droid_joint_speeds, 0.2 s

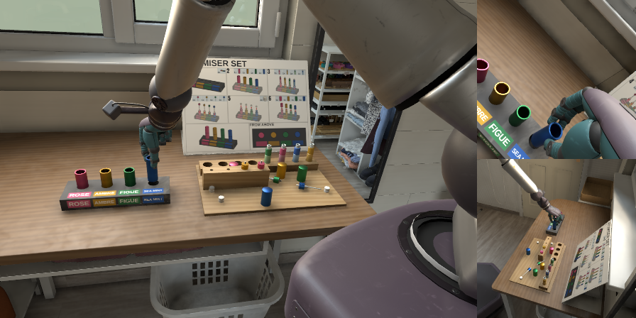R joints -32 54 -20 89 -15 2 43, 656 166 95, 5 0 -100, 100 -4 5, 17, tips 15 30 124, 24 63 126, 6 62 125, -10 42 56, -22 41 51. Torso joints 684. Camera -31 339 479, 76 -45 -47, -48 -87 7

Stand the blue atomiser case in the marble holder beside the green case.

[0.00, 0.05, -0.01, 0.00, 0.04, -0.05, 0.04, 0.98, 0.000, 0.000, 0.000, 0.000, 0.000, 0.000, 0.000, 0.000, 0.000, 0.000, 0.000, 0.000, 0.000, 0.000, 0.000, 0.000]
